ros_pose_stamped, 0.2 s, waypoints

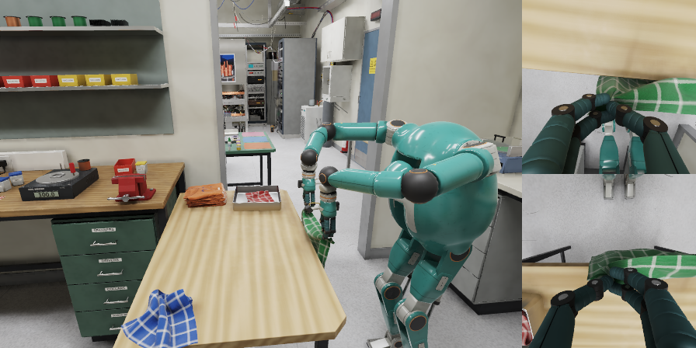R 489 -116 94, 0 0 -100, -1 100 0, 0, tips 0 -3 141, 12 9 145, -12 5 144. L 485 119 90, 0 -1 -100, 0 -100 1, 0, tips 0 5 142, 12 -7 144, -12 3 140. Base. Camera 849 1062 668, -12 -94 -32, -99 13 -2
right_pose: {position: {x: 0.4889, y: -0.1162, z: 0.0937}, orientation: {x: -0.006, y: 1.000, z: 0.001, w: 0.001}}
right_gripper: {position: 0.0000}
right_thumb: {thumb_x: 0.0000, thumb_y: -0.0030, thumb_z: 0.1410}
right_index: {index_x: 0.0115, index_y: 0.0088, index_z: 0.1450}
right_middle: {middle_x: -0.0115, middle_y: 0.0053, middle_z: 0.1442}
left_pose: {position: {x: 0.4854, y: 0.1194, z: 0.0903}, orientation: {x: 1.000, y: 0.001, z: -0.002, w: 0.003}}
left_gripper: {position: 0.0000}
left_thumb: {thumb_x: 0.0000, thumb_y: 0.0050, thumb_z: 0.1424}
left_index: {index_x: 0.0115, index_y: -0.0068, index_z: 0.1444}
left_middle: {middle_x: -0.0115, middle_y: 0.0027, middle_z: 0.1403}
base: {forward: 0.0000, left: 0.0000, turn_left: 0.000}

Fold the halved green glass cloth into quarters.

right_pose: {position: {x: 0.5062, y: -0.1161, z: 0.0913}, orientation: {x: -0.006, y: 1.000, z: 0.002, w: 0.001}}
right_thumb: {thumb_x: 0.0000, thumb_y: 0.0169, thumb_z: 0.1286}
right_index: {index_x: 0.0115, index_y: -0.0131, index_z: 0.1339}
right_middle: {middle_x: -0.0115, middle_y: -0.0125, middle_z: 0.1343}
left_pose: {position: {x: 0.5031, y: 0.1192, z: 0.0876}, orientation: {x: 1.000, y: 0.000, z: -0.001, w: 0.003}}
left_thumb: {thumb_x: 0.0000, thumb_y: -0.0182, thumb_z: 0.1269}
left_index: {index_x: 0.0115, index_y: 0.0135, index_z: 0.1341}
left_middle: {middle_x: -0.0115, middle_y: 0.0119, middle_z: 0.1352}
